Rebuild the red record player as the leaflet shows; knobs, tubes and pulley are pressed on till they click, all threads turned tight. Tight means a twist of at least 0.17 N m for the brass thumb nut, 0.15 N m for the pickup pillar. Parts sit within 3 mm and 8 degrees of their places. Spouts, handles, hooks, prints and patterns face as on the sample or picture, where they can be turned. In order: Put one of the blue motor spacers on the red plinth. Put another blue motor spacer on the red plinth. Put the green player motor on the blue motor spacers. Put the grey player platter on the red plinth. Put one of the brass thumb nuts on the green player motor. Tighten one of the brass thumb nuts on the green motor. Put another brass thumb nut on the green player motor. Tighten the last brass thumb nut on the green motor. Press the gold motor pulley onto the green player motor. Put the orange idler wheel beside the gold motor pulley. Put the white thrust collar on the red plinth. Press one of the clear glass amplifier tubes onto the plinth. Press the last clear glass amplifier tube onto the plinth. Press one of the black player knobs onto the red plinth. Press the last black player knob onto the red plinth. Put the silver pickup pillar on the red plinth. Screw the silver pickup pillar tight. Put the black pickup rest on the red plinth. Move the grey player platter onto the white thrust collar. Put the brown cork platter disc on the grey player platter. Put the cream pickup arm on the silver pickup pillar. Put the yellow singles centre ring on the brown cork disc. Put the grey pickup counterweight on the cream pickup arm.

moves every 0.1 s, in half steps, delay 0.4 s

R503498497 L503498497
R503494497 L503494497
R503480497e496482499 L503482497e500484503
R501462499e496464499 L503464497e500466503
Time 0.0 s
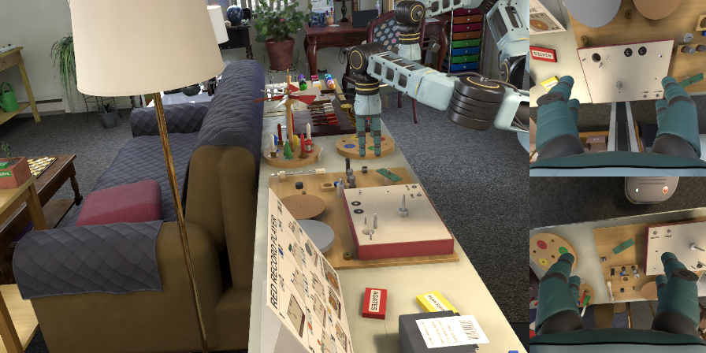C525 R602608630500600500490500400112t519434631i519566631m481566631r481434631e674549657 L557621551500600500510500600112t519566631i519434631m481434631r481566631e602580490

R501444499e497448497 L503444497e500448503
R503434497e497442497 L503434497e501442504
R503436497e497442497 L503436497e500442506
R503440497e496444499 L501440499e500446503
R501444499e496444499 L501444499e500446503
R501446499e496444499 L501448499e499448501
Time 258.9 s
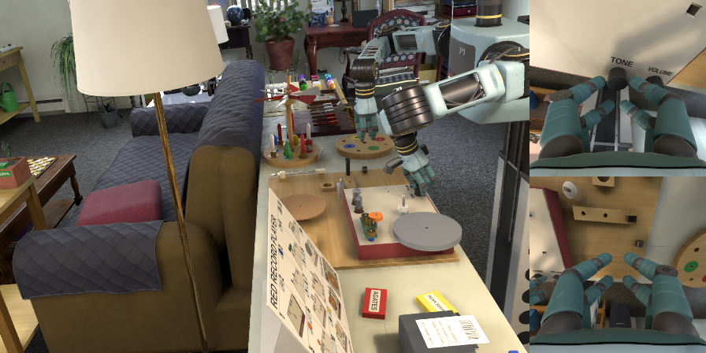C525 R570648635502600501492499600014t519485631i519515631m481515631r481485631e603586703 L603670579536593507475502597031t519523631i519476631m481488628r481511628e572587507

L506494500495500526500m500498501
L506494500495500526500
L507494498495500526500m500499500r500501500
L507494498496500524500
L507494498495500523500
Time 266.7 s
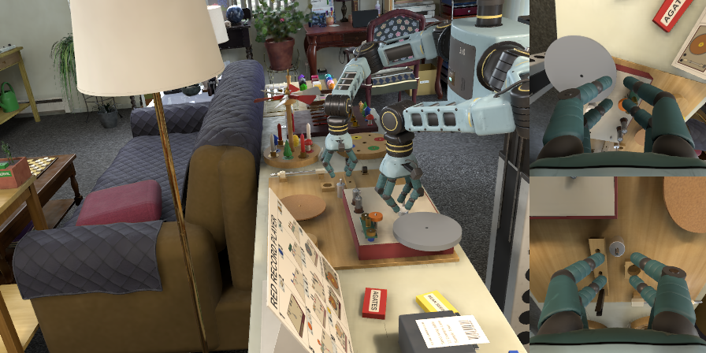C525 R545670615500600500400500500033t519475631i519524631m481525631r481475631e581594679 L570648516501600502404501474014t518515631i519485631m481485631r481514631e619575460

R501530501t500506500i500494500m500495500r500506500
R501522501t500502500i500498500m500499500r500502500
R501514501t500506499i500491498m500492499r500509498
Rt500505500i500495500m500496500r500505500
Ri500498500
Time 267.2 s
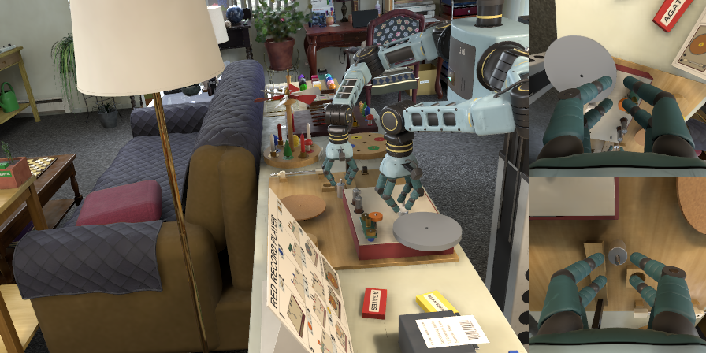C525 R545677615500600500400500500033t519475631i519524631m481525631r481475631e581598678 L570648516501600502404501474014t518515631i519485631m481485631r481514631e619575460

Rt500499500i500501500m500497501r500503501
R501502501m500496501r500503501
Rr500503500
Rt500505499i500494498m500496498r500504498
Rt500510497i500487496m500490495r500511495
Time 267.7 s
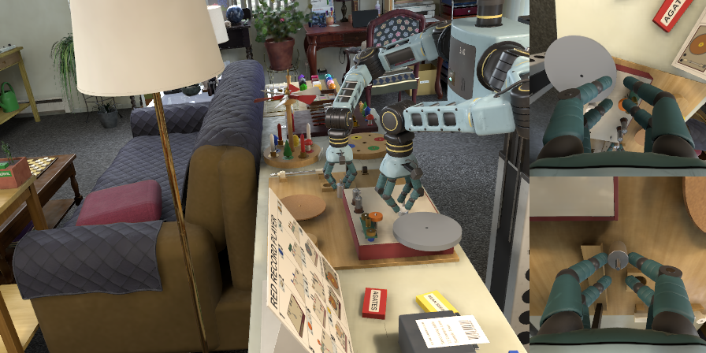C525 R545679615500600500400500500024t519481631i519521631m481519631r481483631e581599677 L570648516501600502404501474014t518515631i519485631m481485631r481514631e619575460

Rt500514495i500480493m500484492r500517492
R503486500i500480492
R504464499t500513496i500480492m500491496
R507428487500488500500
R512396470499468499500
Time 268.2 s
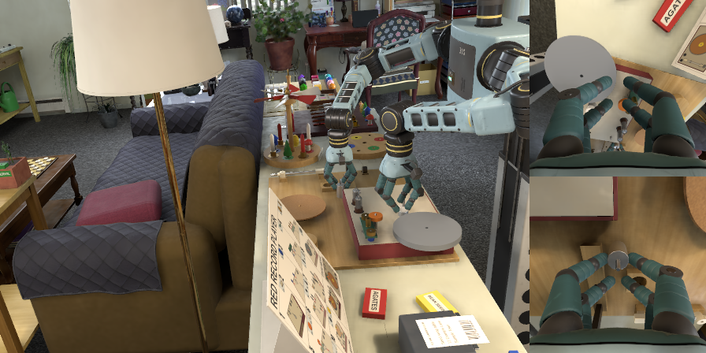C525 R545680615500600500400500500022t519481631i519520631m481510628r481491629e581599677 L570648516501600502404501474014t518515631i519485631m481485631r481514631e619575460

R520390447499442499500
R528412424500418500500
R532444412500406500500
R535472409500402500500
R532494420499414499500
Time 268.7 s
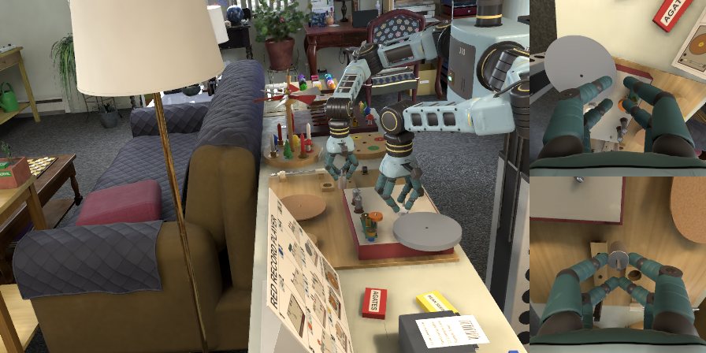C525 R546671613500600500400500494021t519482631i519519631m481507627r481495627e581595678 L570648517501600502404501474014t518515631i519485631m481485631r481514631e619575460

R526510439499432499500
R518516459499456499500
R511512480500476500500
hold
hold
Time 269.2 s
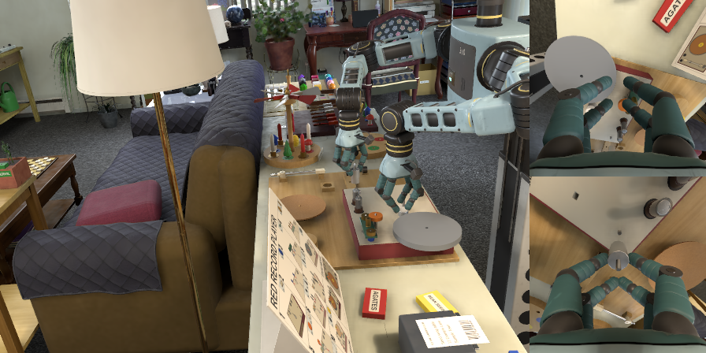C525 R552659595500600500425500434021t519482631i519519631m481507627r481495627e575591669 L570648516501600502404501474014t518515631i519485631m481485631r481514631e619575460

hold
R501500501
hold
hold
hold
hold
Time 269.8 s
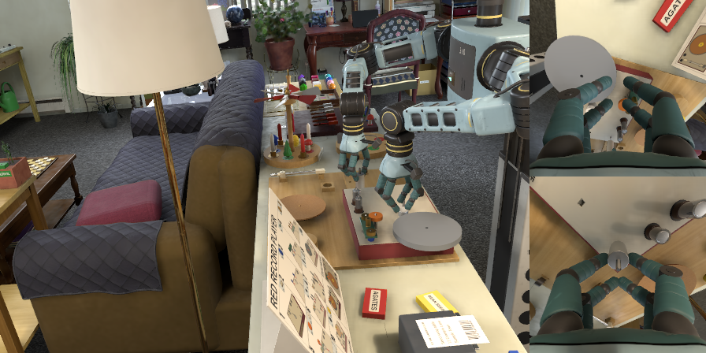C525 R553662591500600500436500424021t519482631i519519631m481507627r481495627e573592664 L570648516501600502404501474014t518515631i519485631m481485631r481514631e619575460

R500504503
R500508503
R500512503
R501512501499500501500
R501512501
R503512503
R503512503
R503512503
R501512501
